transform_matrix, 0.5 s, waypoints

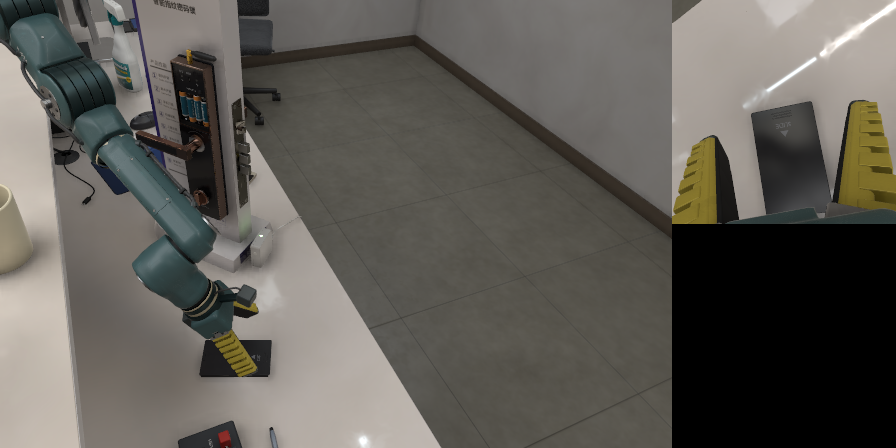R 178 424 64, -20 48 -86, 95 31 -5, 92. Base. Camera 723 657 840, -75 -13 -65, -22 97 5
matrix: -0.244 0.950 -0.197 0.178 0.823 0.310 0.475 0.424 0.512 -0.047 -0.857 0.064; gripper: 0.092
base: 0.000 0.000 0.000

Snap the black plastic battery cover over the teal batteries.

matrix: -0.208 0.966 -0.150 0.173 0.790 0.257 0.557 0.400 0.577 -0.003 -0.817 0.021
